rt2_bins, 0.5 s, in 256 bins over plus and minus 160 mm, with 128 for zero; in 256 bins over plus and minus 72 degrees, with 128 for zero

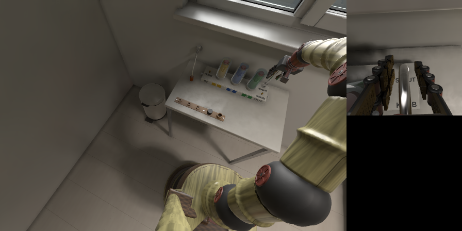R 741 -166 863, 42 -6 -90, -14 -99 0, 36. Base. Camera 36 209 1504, 41 13 -90, 31 -95 0

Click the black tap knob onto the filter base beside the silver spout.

0 91 133 154 128 128 128 186 128 128 128
